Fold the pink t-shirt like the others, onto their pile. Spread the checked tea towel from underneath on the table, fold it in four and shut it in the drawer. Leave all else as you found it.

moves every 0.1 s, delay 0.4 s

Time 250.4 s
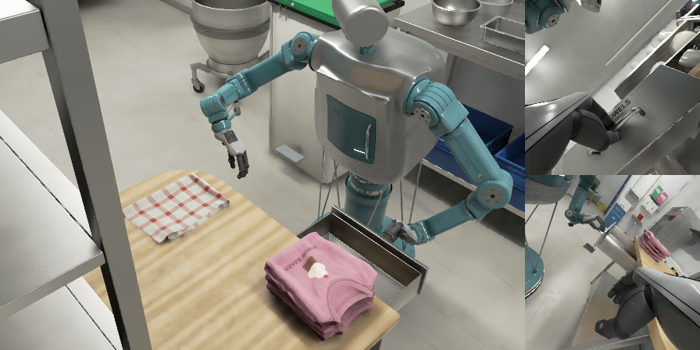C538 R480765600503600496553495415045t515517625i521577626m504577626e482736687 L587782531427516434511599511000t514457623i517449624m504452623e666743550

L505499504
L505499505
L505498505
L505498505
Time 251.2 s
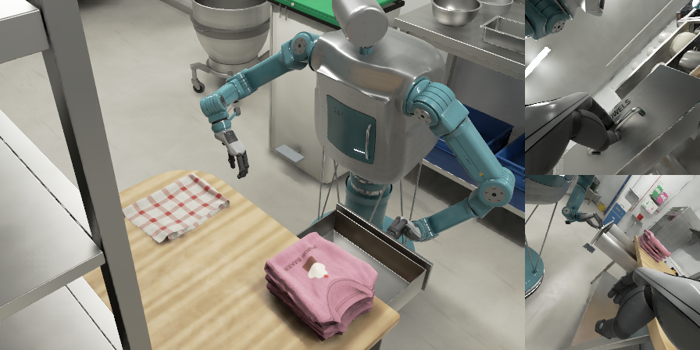C538 R480765600503600496553495415045t515517625i521577626m504577626e482736687 L591782534427515434511599510000t514457623i517449624m504452623e668742551

L505499505
L505499505
L506498505
L506498505500501499500
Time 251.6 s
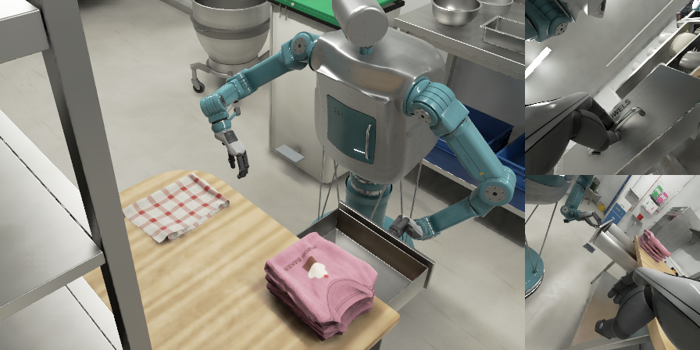C538 R480765600503600496553495415045t515517625i521577626m504577626e482736687 L593782536427515434511599511000t514457623i517449624m504452623e669741552

L505499505
L505499504500500500500
L505498504
L505498505
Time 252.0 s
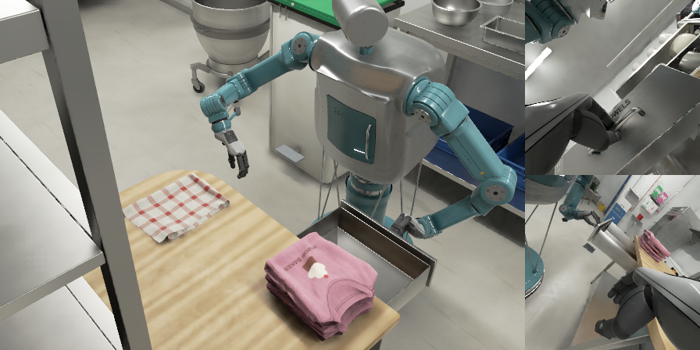C538 R480765600503600496553495415045t515517625i521577626m504577626e482736687 L595782537427516434511599511000t514457623i517449624m504452623e669741552

L505499505
L505499505
L505498505
L505498505
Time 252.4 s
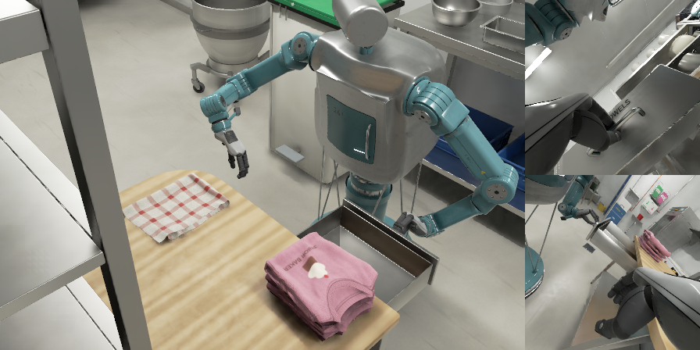C538 R480765600503600496553495415045t515517625i521577626m504577626e482736687 L596782539426516434512599510000t514457623i517449624m504452623e670740553

L506499505t504477489
L500499500
hold
hold
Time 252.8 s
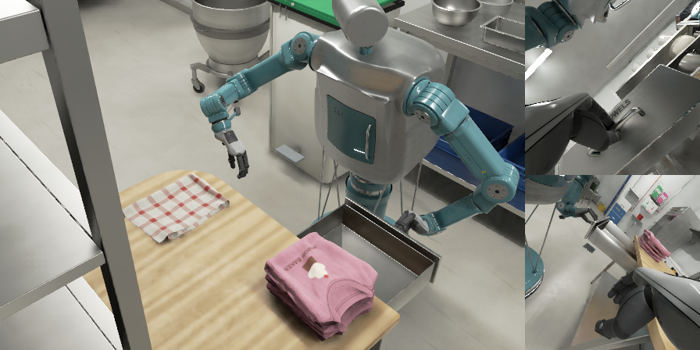C538 R480765600503600496553495415045t515517625i521577626m504577626e482736687 L598782541426516434512599510000t514457623i517449624m504452623e671740553

hold
L501499501
hold
Lt503485494i503510496m500500499
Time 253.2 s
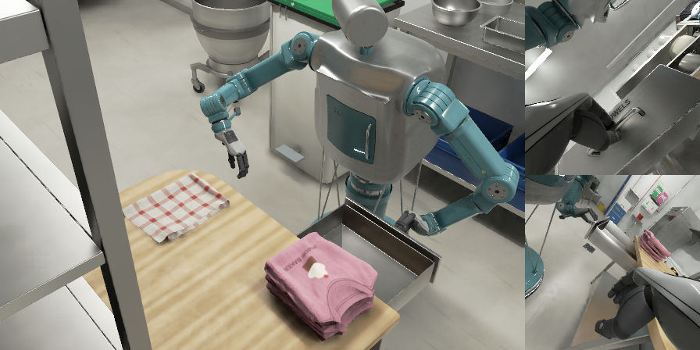C538 R480765600503600496553495415045t515517625i521577626m504577626e482736687 L598782541426516434512599510000t514457623i517449624m504452623e671740553

Lt501498499i503502499m500496501
Lt501507501i501495501m500492502
Lt500507501i500493501m500492502
Lt501507501i500493501m500493501
L500500500t500508500i501491500m500492500
Lt500512500i501488500m500488500
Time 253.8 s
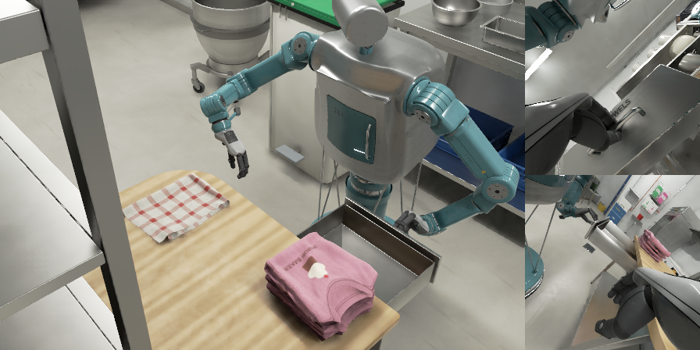C538 R480765600503600496553495415045t515517625i521577626m504577626e482736687 L598781540426516434512599510000t515458623i520448624m504450623e671740553

Lt500511500i501489500m500488500
Lm500492501
hold
hold
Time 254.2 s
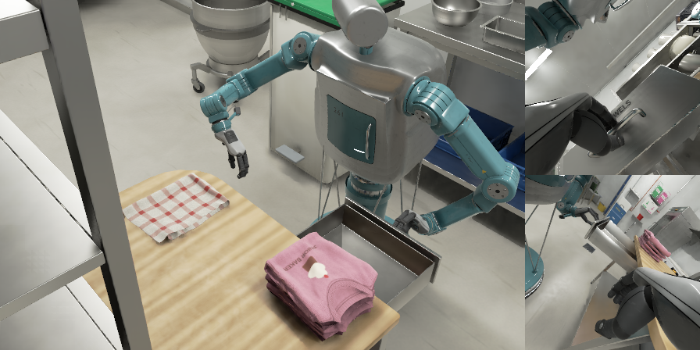C538 R480765600503600496553495415045t515517625i521577626m504577626e482736687 L598781541426516434512599510012t515467624i520439625m504440625e671740553

Lm500499500
hold
hold
L505500504501500499500t500503500i500497500m500497500
L509500508
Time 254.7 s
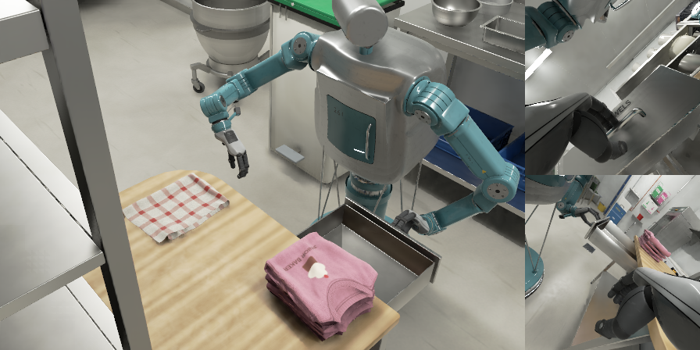C538 R480765600503600496553495415045t515517625i521577626m504577626e482736687 L598781541426516434512599510031t515476624i521430625m504430625e671740553

L513499512501500498500
L514499513502499498500
L513499512502499498500
L511500510
L506500506
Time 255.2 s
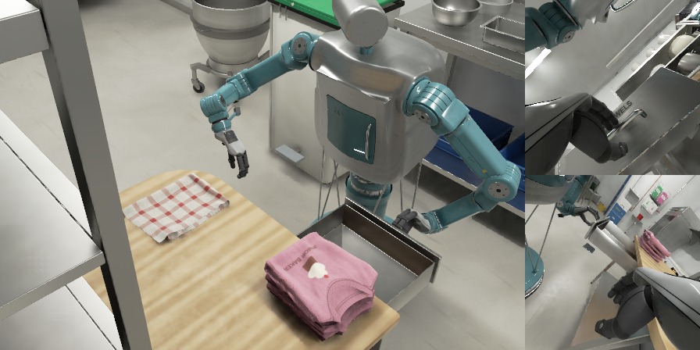C538 R480765600503600496553495415045t515517625i521577626m504577626e482736687 L600781542427517434513599511035t515478624i521428625m504428625e672739553

hold
hold
L500500500
hold
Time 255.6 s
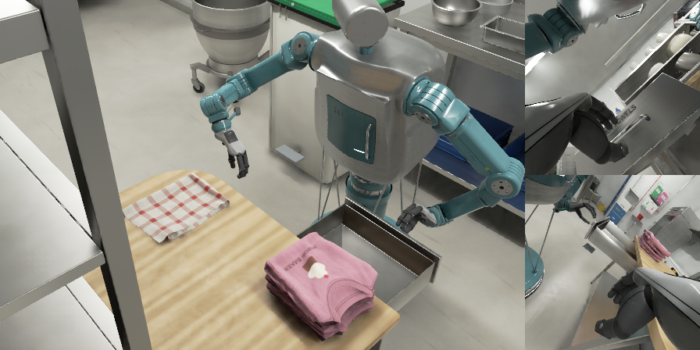C538 R480765600503600496553495415045t515517625i521577626m504577626e482736687 L606781547428521434515598514037t515479624i521427625m504427625e674737555

R500499500 L500499500
R500495500e500494500 L500495500e501495500
R500489500e501488501 L500490500e502490500
R500484500e502483501 L500485500e502486501
R500481500e503480500 L500481500e503482502
R500477500e503477500 L500477500e504479502
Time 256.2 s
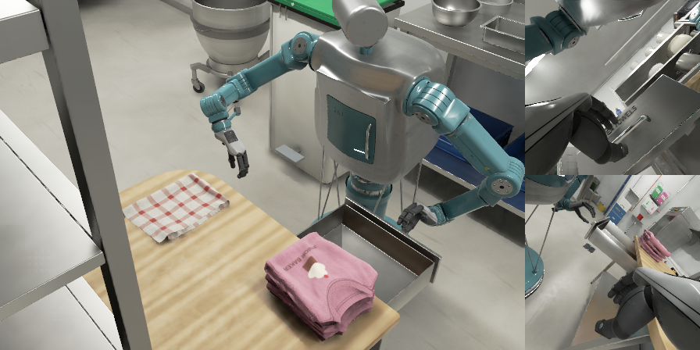C538 R480765600503600496553495415045t515517625i521577626m504577626e482736687 L606781548428520434515598514037t515479624i521427625m504427625e675737556

R501473500500500501500e502476500 L500474500e505476500
R500474500e502477500 L500475500e505477500
R500477500e503478499 L500478500e504479501
R500479500e504479500 L500479500e503480502
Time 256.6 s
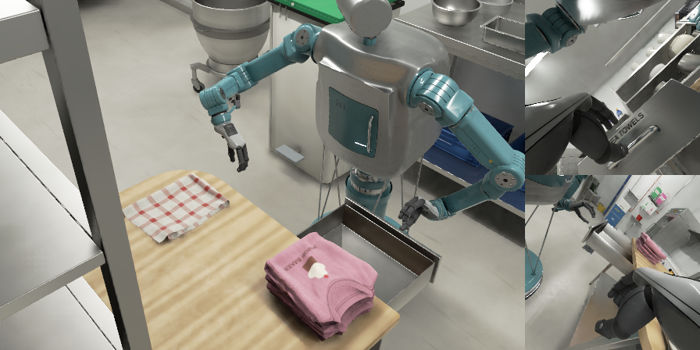C538 R480757600503600496553495415045t515517625i521577626m504577626e482729687 L606773548428520434515598514037t515479624i521427625m504427625e676731556

R500481500e504479500 L500480500e502481503
R500481500e504478500 L501480500e503480503
R500479500e504478500 L500479500e503480502
R500479500e504478500 L500479500e503480502
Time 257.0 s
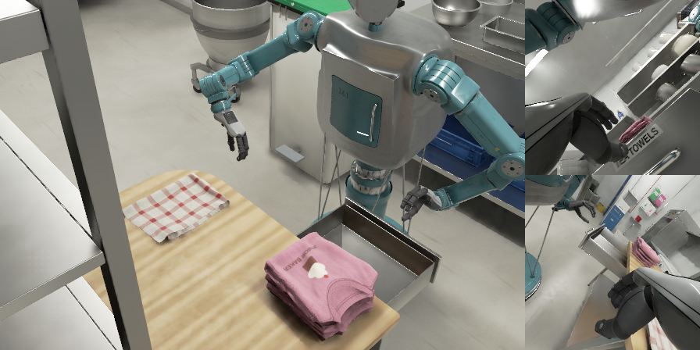C538 R480747600502600495553495415045t515517625i521577626m504577626e483719687 L606763548428520434515598514037t515479624i521427625m504427625e678722556

R500479500e503478499 L500479500e503480502
R500480500e503479499 L500480500e502480502
R500479500e503479499 L500479500e502480502
R500480500e503479499 L500480500e502480502
